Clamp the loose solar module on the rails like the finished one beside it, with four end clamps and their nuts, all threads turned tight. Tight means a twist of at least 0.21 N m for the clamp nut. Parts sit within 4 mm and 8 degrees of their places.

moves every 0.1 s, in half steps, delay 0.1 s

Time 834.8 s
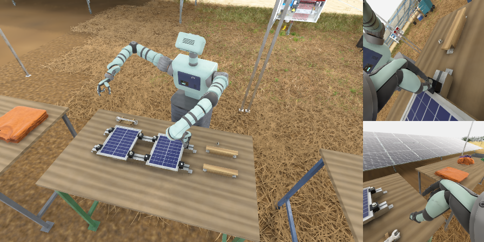C544 R368693514522572434405500468034t513507605i513571605m505536562e407652620 L514721430503600504428505430002t514470604i513450606m506462553e545658461

L506498501498596499500
L506498501500596500500
L506498501500594500500
L506498501500594500500
L504498500500594500500
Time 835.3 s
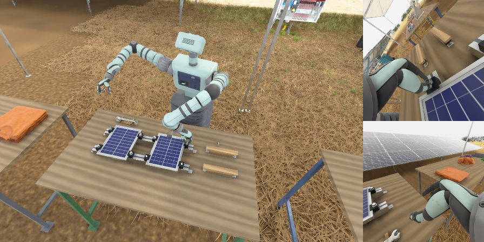C544 R368693515522572434405500468034t513507605i513571605m505536562e407652620 L514721430505600500401505514002t513471604i513451605m506462553e548646462

L505498498499594502500
L505498498499594502500
L505498498500594500500
L504498497500594500500
L504498497500594500500
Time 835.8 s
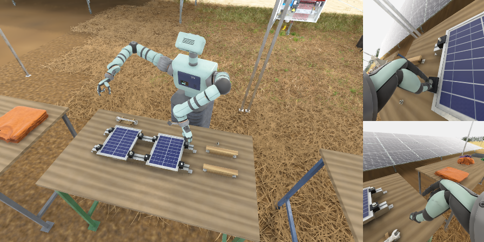C544 R368693515522572434405500468034t513507605i513571605m505536562e407652620 L515721430503600495458506591002t513471605i513451605m506462553e566636462

L504498497502594501500
L504498497502594501500
L504498497501594503500
L503498499501590503500
L503498499499574502500
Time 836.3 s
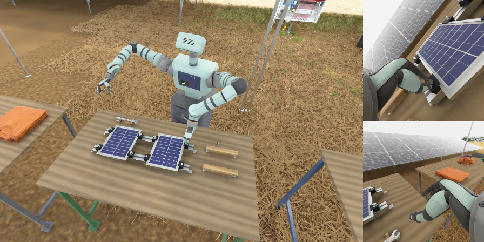C544 R368693514522572434405500468034t513507605i513571605m505536562e407652620 L515721430499600495545505589002t513471604i513451605m506462553e589637463

L503496499499554502500
L503496499501528503500e518510501
hold
L503498499500500500500
hold
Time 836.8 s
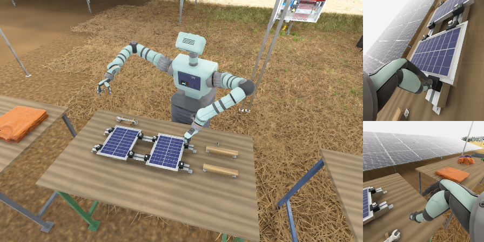C544 R368693514522572434405500468034t513507605i513571605m505536562e407652620 L515721430496600496572506569002t513471605i514451605m506462553e594639463

Lt501489496i502511496
L502496501t500496499i500504499
Lt500501500i500499500
Lt500501500i500499500
Lt500501500i500498500
Lt500502500i500498500
Lt500505500i500494500m500500501
Li499495500m500499503
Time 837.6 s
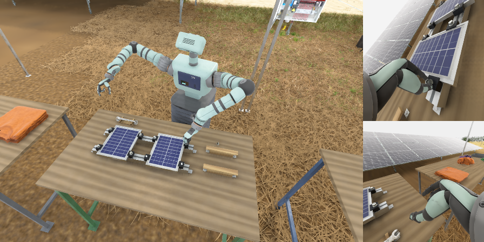C544 R368693514522572434405500468034t513507605i513571605m505536562e407652620 L515721430497600496572506569006t513474605i514449606m506462553e594639463

Lm500501504
Lm500500505
Lm500503505
Lm500501504
L502498501500498500500m500501503
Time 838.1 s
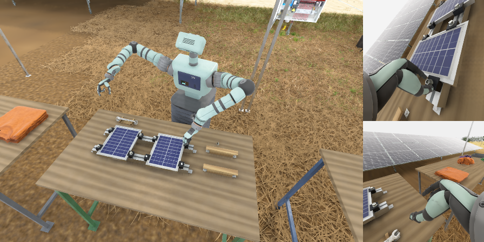C544 R368693514522572434405500468034t513507605i513571605m505536562e407652620 L515721430497600496572506569012t513478605i513443606m506463559e594639463

L502496501500486500500
L502494501500470500500m500500502
L502496501500440500500
L501498503500414500500
L501498503500402500500
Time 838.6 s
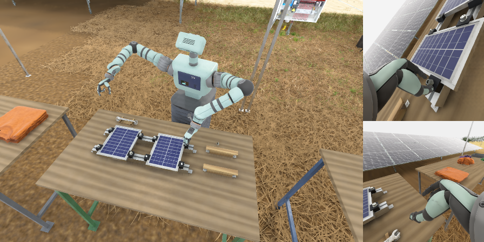C544 R368693514522572434405500468034t513507605i513571605m505536562e407652620 L515721430498600495552505585012t513478605i513443606m506464562e591639462

L501496503500398500500e403490495
L501496503498398499500
L504498502498398499500
L504498502500400500500
L503498504501400498500
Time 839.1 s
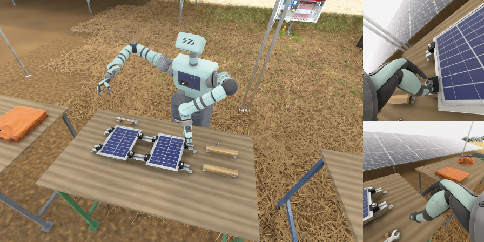C544 R368693514522572434405500468034t513507605i513571605m505536562e407652620 L515721430502600495462505592012t513478605i513443606m506464562e568637461

L501498503501400498500
L501496503500400500500
L502496501500400500500
L504498502500400500500
L504498502500400500500
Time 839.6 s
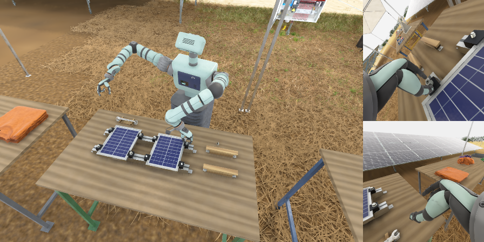C544 R368693514522572434405500468034t513507605i513571605m505536562e407652620 L515721430505600499402505522012t513478605i513443606m506464562e550645462

L502498501500402500500
L502498501500402500500
L503498499500402500500
L504498500500402500500
L506498501500400500500
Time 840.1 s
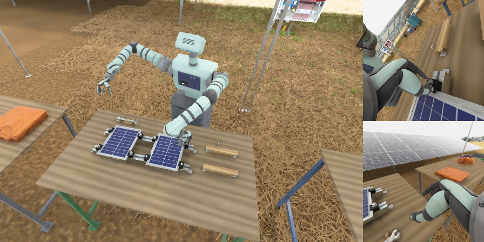C544 R368693514522572434405500468034t513507605i513571605m505536562e407652620 L514721430504600504426505433012t513478605i513443606m506464562e545657461

L506498501500400500500
L506498501499402502500
L505498503499402502500
L504498502499400502500
L504498502499400502500
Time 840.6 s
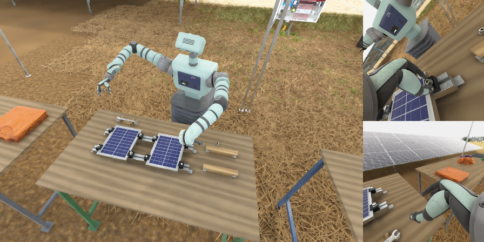C544 R368693514522572434405500468034t513507605i513571605m505536562e407652620 L514721430500600505511505401012t513478605i513443606m506464562e564663455

L504496502501400503500e616520504
L502496501499398502500
L502496501498404504500
L501494503498426504500
L500494504498450504500
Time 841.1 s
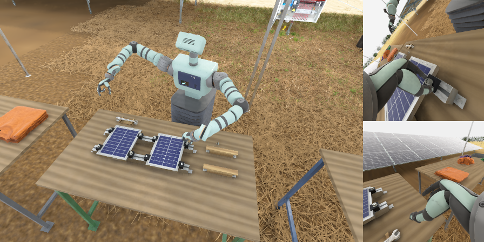C544 R368693514522572434405500468034t513507605i513571605m505536562e407652620 L515721430496600502587504451012t513478605i513443606m506464562e593666456

L501496503499474502500
hold
hold
L501498503
hold
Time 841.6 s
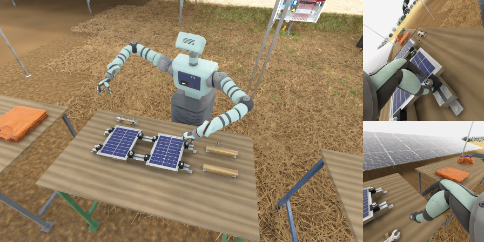C544 R368693514522572434405500468034t513507605i513571605m505536562e407652620 L514721430495600501596505473012t513478605i513443606m506464562e599665458

hold
L501498503499494502500t499496500i500504500
L499500502501488503500t499494500i500506500
L502500501502490501500t500494500i501506500
Lt500494500i501507500
Lt500494500i501507500
